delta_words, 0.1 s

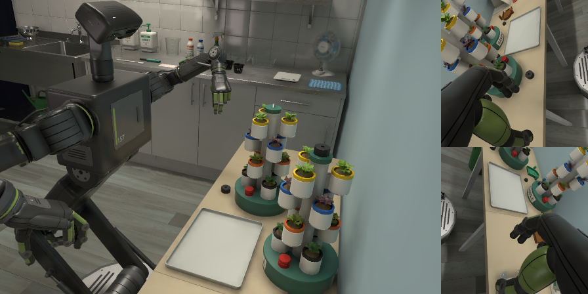R -292 471 488, 0 100 -1, 77 1 64, 66, tips 15 6 124, 24 87 126, 6 87 126, -10 40 66, -22 39 60. L 8 469 1333, 0 100 0, -18 0 98, 61, tips 15 -8 124, 24 -85 126, 6 -85 125, -10 -40 66, -22 -39 59. Base. Camera 734, 2 44 90, 100 -6 0

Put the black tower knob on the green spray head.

R close 1t500500500i500500500m500500500r500500500l500500500 L right 18 down 9 near 9 ccw 8 close 10t500495500i500505500m500505500r500500500l500500500
